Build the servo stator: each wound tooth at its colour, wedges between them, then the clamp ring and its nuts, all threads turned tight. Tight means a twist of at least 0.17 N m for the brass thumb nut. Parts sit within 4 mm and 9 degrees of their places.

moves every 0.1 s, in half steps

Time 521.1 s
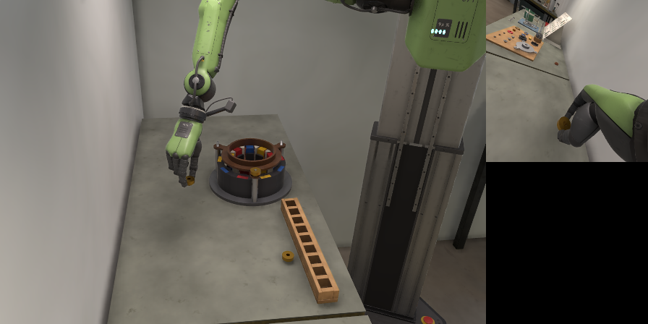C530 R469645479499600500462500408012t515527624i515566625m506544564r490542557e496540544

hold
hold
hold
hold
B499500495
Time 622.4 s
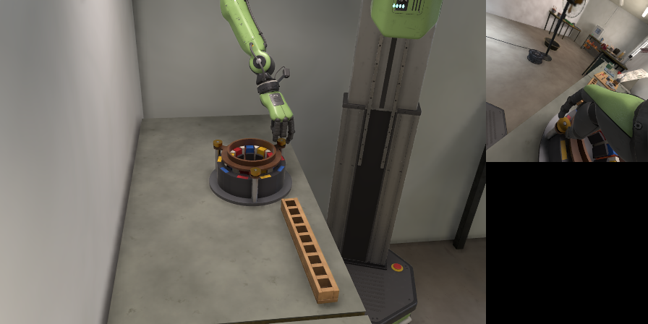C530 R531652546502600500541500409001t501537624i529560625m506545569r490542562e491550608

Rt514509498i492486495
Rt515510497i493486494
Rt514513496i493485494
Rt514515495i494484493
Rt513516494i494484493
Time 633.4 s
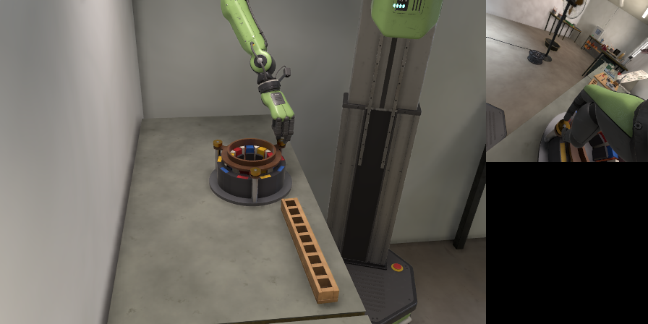C530 R531652546502600500541499409007t511533622i516566624m506545569r490542562e491549607

hold
hold
Rt500499500i500499500
Rt502494502i500499500m500500502r500499501
Rt503490503i500500501r500498504
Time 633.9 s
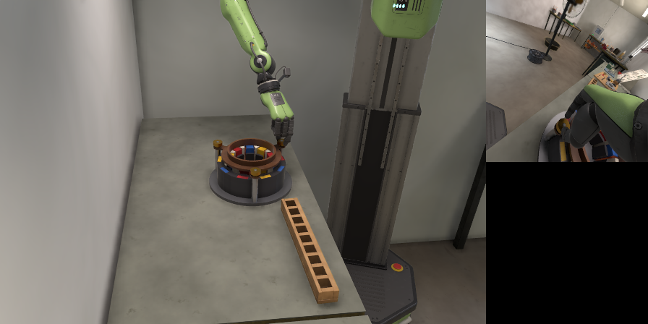C530 R531652546502600501541500409008t512534621i515570625m506544569r490542562e491549607

Rt504489504m500500502
R497506503t505486504m500500502
R496512505t505485504m500500502
R495518507t506484504i500499499m500500502
Rt508483504m500500502
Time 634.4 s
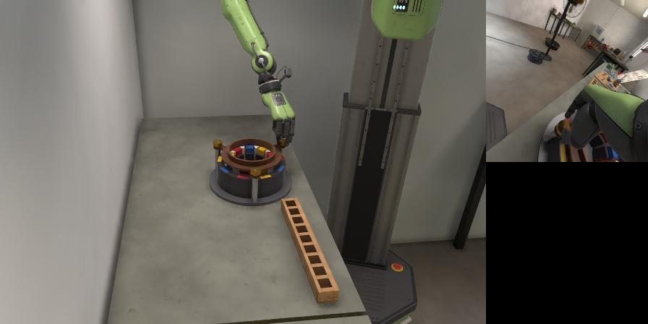C530 R532652545501600501541500409011t509531621i515570625m506544573r490540566e491550606

R491518507t510482505
Rt512481505
Rt513481505m500499501
R494502498500500500500t515479504i500502500
Rt516479504
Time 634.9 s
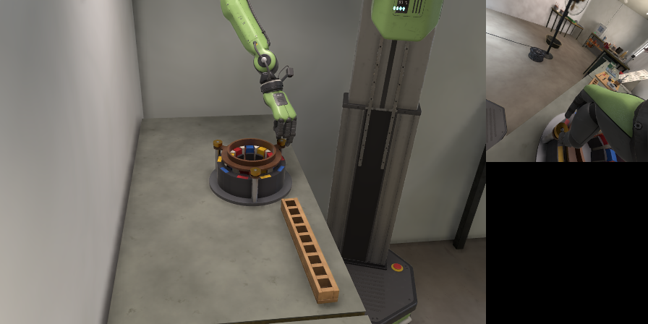C530 R532651544499600502542503409024t517518626i515570625m507543574r490540566e490548603

Rt515480502
R500502504t499503499
Rt492512498
Rt490514498
hold
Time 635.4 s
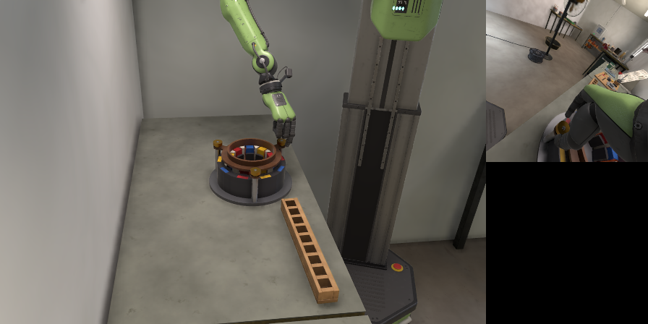C530 R532652545500600501541501409024t518518625i515571625m507543574r490540566e490549605

hold
hold
R500494500t499502500
R502492501
hold
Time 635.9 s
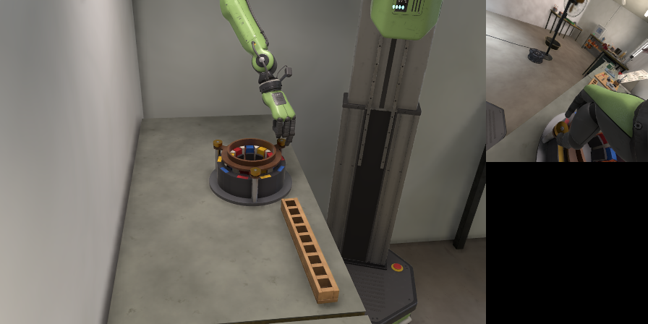C530 R532651544501600501541501409020t515522624i515572625m507543574r490540566e490549605

R500500500
hold
hold
hold
R500506506t500498500i500502500
R500510513497500501500
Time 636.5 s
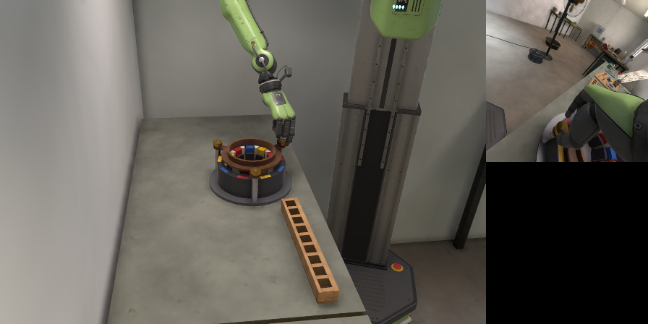C530 R531651545501600501541501409020t515522624i515572625m507543574r490540566e491549605

R500508511
hold
hold
hold
hold
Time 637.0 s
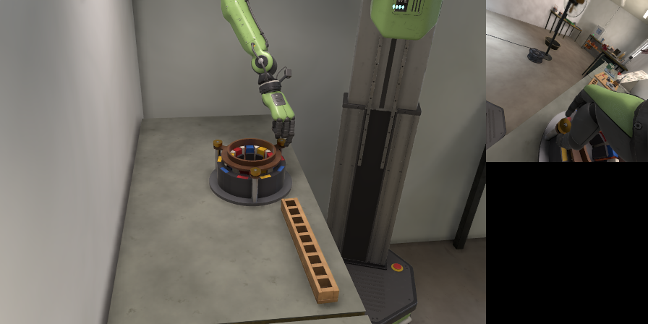C530 R531652546500600500541500409023t515521624i515573625m507543574r490540566e491550608

R502504501
R502508501
hold
R500502500
hold
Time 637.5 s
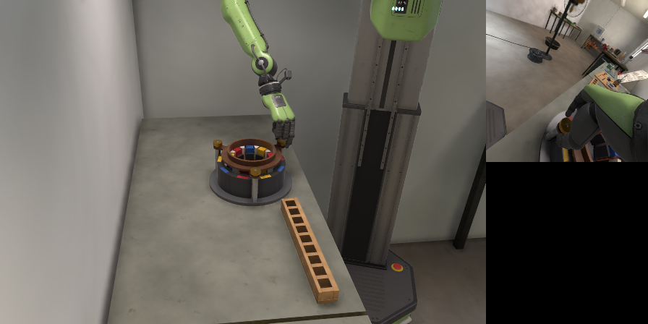C530 R532654546500600500541500409023t515521624i515573625m507543574r490540566e491552608

hold
R500500500t500501500
R498502499t500505500i500496500
R497502501
Rt500505500
Rt500504500i500496500
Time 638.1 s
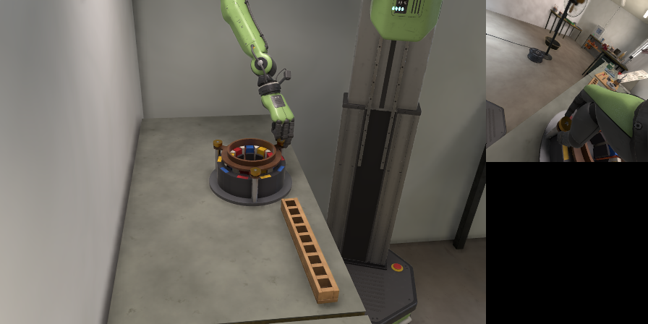C530 R531654546500600500541500409017t515525624i515570625m507543574r490540566e492552608

Rt500504500
Rt500504500i500496500
Rt500504500i500501500
Rt500501500i500499500
R500500500t501515495i502484495m500500498r500500499
Rt503530488i504470489m500500497r500500497
Rt505539480i507461481m500500497
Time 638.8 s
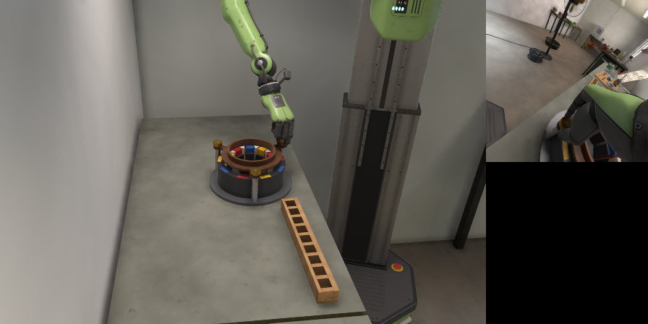C530 R531654546500600500541500409010t515530624i515567625m507543573r490540565e492552608

Rm500500497r500500497
R501500498500502500500m500500497r500500497
R501500498501510498500m500500497
R501500498501518498500m500500497r500501497
R501498498501524498500
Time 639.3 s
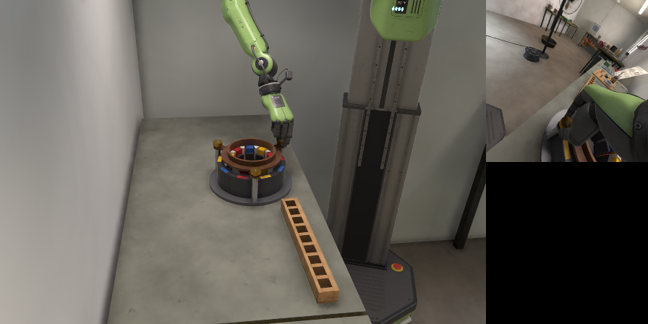C530 R531654546501600500535500406008t515531624i515566625m507543568r490540560e492553610

R499498497500528500500m500500497r500501497
R498500499500530500500
R498500499501528498500m500500497r500501498
R496500499501528498500
R496500499500528500500
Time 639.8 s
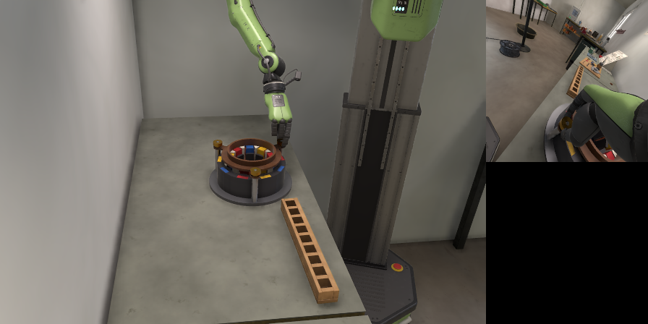C530 R531654547503600500513500401008t510532623i516566625m507543565r490542557e496559619

R496500499500526500500t512538481m500501499r500501499
R494500498500526500500
R494500498500524500500
R494500500501520498500t515538481m500501499
R494500500500516500500
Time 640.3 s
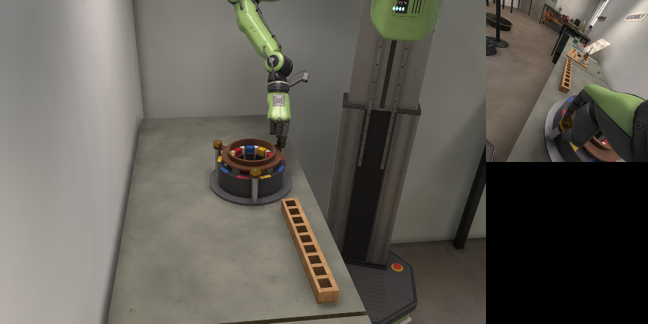C530 R532654546505600499490499400008t509532623i517566625m507544563r490543556e502566626

R494500500501514503500
R496500500499512502500
R496500500500508500500
R496500500502506501500t516539480
hold
